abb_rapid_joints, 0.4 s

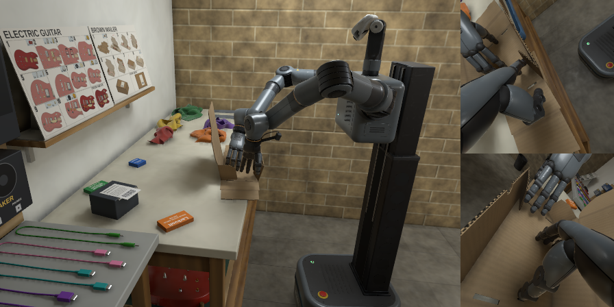R joints 78 55 -93 102 98 -28 -28, 570 -45 857, 12 0 -99, 16 99 2, 96, tips 17 -10 122, 29 101 125, 6 107 125, -18 107 121. L joints 104 64 -118 116 102 -42 -26, 506 169 892, 3 42 -91, -8 91 42, 75, tips 35 -60 102, 34 -149 87, 6 -153 101, -22 -145 97. Torso joints 647. Base. Camera 589 1388 1465, 1 -93 -37, -100 -1 2
T_ROB_R: MoveAbsJ [77.7,55.2,-93.3,102.2,97.6,-28.3,-28.2], vmax, fine, tool0;
T_ROB_R: g_MoveTo 96.0;
T_ROB_R: Set_thumb [17.4,-9.8,121.9];
T_ROB_R: Set_index [28.6,101.1,124.8];
T_ROB_R: Set_middle [5.6,106.9,124.6];
T_ROB_R: Set_ring [-18.0,107.1,121.2];
T_ROB_L: MoveAbsJ [104.0,64.3,-118.2,116.3,101.8,-41.7,-26.1], vmax, fine, tool0;
T_ROB_L: g_MoveTo 74.7;
T_ROB_L: Set_thumb [34.7,-59.9,102.2];
T_ROB_L: Set_index [34.2,-149.3,87.1];
T_ROB_L: Set_middle [5.6,-152.9,101.3];
T_ROB_L: Set_ring [-21.9,-144.5,97.1];
Set_torso [647.2];
Set_base [0.0,0.0,0.0];

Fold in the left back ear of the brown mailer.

T_ROB_R: MoveAbsJ [78.1,53.6,-95.1,100.9,95.5,-29.1,-26.3], vmax, fine, tool0;
T_ROB_R: g_MoveTo 82.4;
T_ROB_R: Set_thumb [18.1,-7.5,122.5];
T_ROB_R: Set_index [27.5,91.4,127.0];
T_ROB_R: Set_middle [5.6,107.6,125.0];
T_ROB_R: Set_ring [-18.4,107.5,120.5];
T_ROB_L: MoveAbsJ [105.4,66.9,-112.1,109.2,115.7,-51.6,-37.0], vmax, fine, tool0;
T_ROB_L: g_MoveTo 72.1;
T_ROB_L: Set_thumb [34.8,-59.7,102.3];
T_ROB_L: Set_index [33.7,-142.2,96.9];
T_ROB_L: Set_middle [5.6,-152.9,100.7];
T_ROB_L: Set_ring [-21.9,-143.6,96.5];
